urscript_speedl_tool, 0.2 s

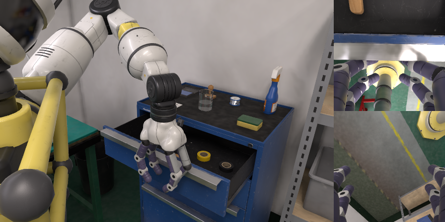R 296 240 -209, 0 100 0, -30 0 95, 202, tips 29 -117 235, 29 116 235, -29 116 235, -29 -116 235. L -9 586 741, -1 100 -1, 79 0 -61, 55, tips 29 40 234, 29 -40 234, -29 -40 234, -29 41 234. Camera 688, 1 40 92, 100 -1 0

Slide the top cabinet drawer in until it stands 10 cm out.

speedl(in_tool([0.000, 0.000, 0.000, 0.00, 0.00, 0.00]), a=5) # right
rq_move(0) # right
set_thumb([0.000, 0.000, 0.000]) # right
set_index([0.000, 0.000, 0.000]) # right
set_middle([0.000, 0.000, 0.000]) # right
set_ring([0.000, 0.000, 0.000]) # right
speedl(in_tool([0.140, 0.000, 0.003, -0.02, 0.02, 0.00]), a=5) # left
rq_move(185) # left
set_thumb([0.000, 0.000, 0.000]) # left
set_index([0.000, 0.000, 0.000]) # left
set_middle([0.000, 0.000, 0.000]) # left
set_ring([0.000, 0.000, 0.000]) # left
